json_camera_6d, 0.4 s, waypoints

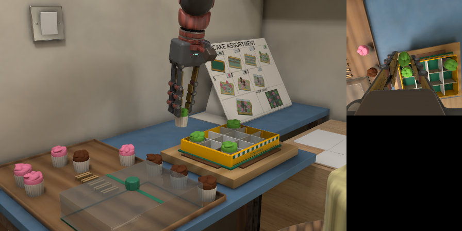R 23 -25 1002, -11 90 42, 81 -16 57, 32. Camera 393, 0 -96 -28
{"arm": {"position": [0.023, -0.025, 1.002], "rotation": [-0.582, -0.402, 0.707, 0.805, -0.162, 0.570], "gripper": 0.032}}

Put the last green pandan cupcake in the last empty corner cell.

{"arm": {"position": [0.175, -0.024, 0.995], "rotation": [-0.581, -0.397, 0.710, 0.806, -0.164, 0.568], "gripper": 0.030}}
